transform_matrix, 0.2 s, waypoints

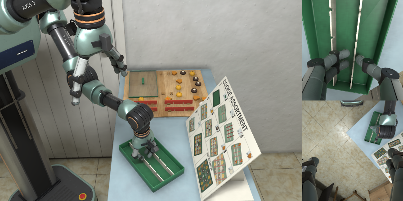R 624 -11 1379, 0 0 -100, 0 100 0, 126, tips 0 -75 146, 12 74 147, -12 74 147. L 595 185 903, -3 12 -99, -27 -96 -11, 11, tips 0 15 145, 12 -14 146, -12 -14 147. Base. Camera 1030 -353 1741, -47 62 -63, 80 60 0
right matrix: -1.000 0.000 -0.003 0.624 0.000 1.000 -0.001 -0.011 0.003 -0.001 -1.000 1.379; gripper: 0.126; thumb: 0.000 -0.075 0.146; index: 0.012 0.074 0.147; middle: -0.012 0.074 0.147
left matrix: 0.962 -0.270 -0.029 0.595 -0.265 -0.957 0.120 0.185 -0.060 -0.108 -0.992 0.903; gripper: 0.011; thumb: 0.000 0.015 0.145; index: 0.012 -0.014 0.146; middle: -0.012 -0.014 0.147
base: 0.000 0.000 0.000

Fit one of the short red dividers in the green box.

right matrix: -1.000 0.000 -0.001 0.624 0.000 1.000 -0.001 -0.011 0.001 -0.001 -1.000 1.379
left matrix: 0.992 0.116 -0.042 0.510 0.118 -0.991 0.058 0.289 -0.035 -0.062 -0.997 0.921; thumb: 0.000 0.015 0.146; index: 0.012 -0.014 0.147
base: 0.000 0.000 -0.001
